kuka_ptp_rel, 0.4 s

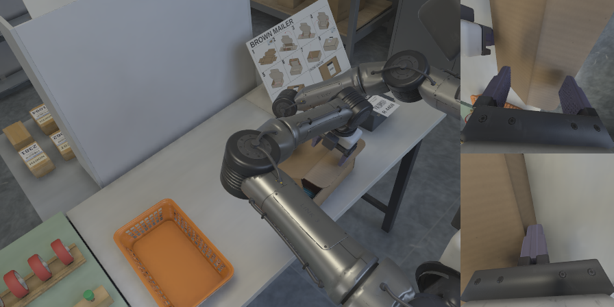R joints 91 8 -124 53 -50 63 113, 638 -52 850, -15 22 -96, 98 17 -11, 0. L joints 100 4 -103 97 84 -80 13, 481 -78 973, 24 4 -97, -96 -16 -24, 76. Torso joints 298. Base. Camera 16 497 1743, 60 -35 -72, -60 -79 -12

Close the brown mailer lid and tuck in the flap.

R: PTP_REL {A1 -0.01, A2 -0.04, A3 0.01, A4 -0.06, A5 0.01, A6 0.02, A7 -0.01}
R: GRIP(0.3)
L: PTP_REL {A1 4.64, A2 -3.45, A3 -4.86, A4 8.68, A5 -12.48, A6 -2.59, A7 14.37}
